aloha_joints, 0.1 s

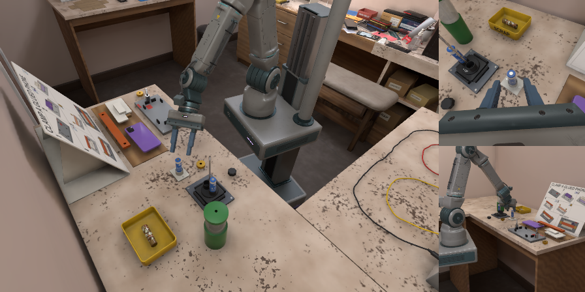R joints -23 11 -9 133 -83 -27 -125, 491 214 931, 44 56 -70, 78 -62 0, 42. Torso joints 434. Camera 645 785 1532, -32 -63 -70, -90 43 3
[-0.404, 0.195, -0.153, 2.325, -1.445, -0.472, -2.179, 0.38, 0.434]

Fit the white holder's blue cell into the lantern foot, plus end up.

[-0.421, 0.264, -0.140, 2.294, -1.340, -0.467, -2.265, 0.38, 0.434]
